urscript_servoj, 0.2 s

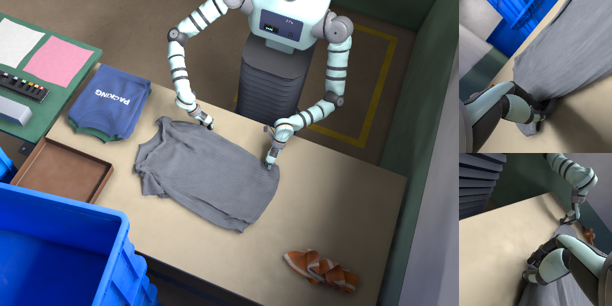R joints 49 48 -60 77 119 -64 -50, 478 -180 813, 0 0 -100, 4 100 0, 12, tips 13 23 105, 18 46 105, 3 48 105. L joints 33 23 -31 85 34 -80 62, 552 156 814, 0 0 -100, -100 0 0, 1, tips 13 -32 106, 18 -44 106, 3 -46 104. Torso joints 294. Base. Camera 1520 261 2671, -45 -14 -88, -37 93 5
servoj([0.8490, 0.8414, -1.0419, 1.3500, 2.0749, -1.1106, -0.8769]) # right
rq_move(217) # right
set_thumb([0.013, 0.023, 0.105]) # right
set_index([0.018, 0.046, 0.105]) # right
set_middle([0.003, 0.048, 0.105]) # right
servoj([0.5762, 0.3942, -0.5349, 1.4845, 0.5928, -1.3978, 1.0768]) # left
rq_move(253) # left
set_thumb([0.013, -0.032, 0.106]) # left
set_index([0.018, -0.044, 0.106]) # left
set_middle([0.003, -0.046, 0.104]) # left
set_torso([0.294])
set_base([0.000, 0.000, 0.0000])

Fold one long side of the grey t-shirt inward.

servoj([0.8458, 0.8358, -1.0400, 1.3413, 2.0785, -1.1102, -0.8863]) # right
rq_move(250) # right
set_thumb([0.013, 0.030, 0.104]) # right
set_index([0.018, 0.041, 0.104]) # right
set_middle([0.003, 0.044, 0.105]) # right
servoj([0.5761, 0.3935, -0.5368, 1.4753, 0.5933, -1.3906, 1.0737]) # left
rq_move(255) # left
set_thumb([0.014, -0.047, 0.100]) # left
set_index([0.017, -0.034, 0.102]) # left
set_middle([0.003, -0.042, 0.103]) # left
set_base([0.000, 0.000, 0.0001])
